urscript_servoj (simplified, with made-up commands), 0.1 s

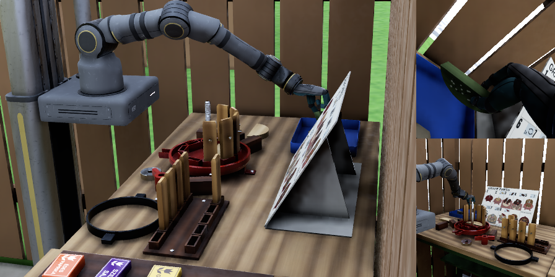R joints 8 71 34 66 53 -39 -68, 726 74 108, 39 -10 -91, 88 -23 41, 7, tips 18 23 105, 17 48 106, 5 38 52. Torso joints 576. Base. Camera 866 -1631 670, -26 90 -35, 96 27 -4
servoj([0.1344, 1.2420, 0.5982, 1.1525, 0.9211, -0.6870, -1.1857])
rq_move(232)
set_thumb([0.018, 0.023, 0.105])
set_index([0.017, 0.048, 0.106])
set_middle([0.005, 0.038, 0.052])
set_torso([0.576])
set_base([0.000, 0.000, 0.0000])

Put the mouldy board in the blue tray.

servoj([0.1234, 1.3060, 0.5728, 1.1160, 0.8644, -0.6846, -1.1255])
rq_move(255)
set_thumb([0.020, 0.041, 0.099])
set_index([0.017, 0.030, 0.098])
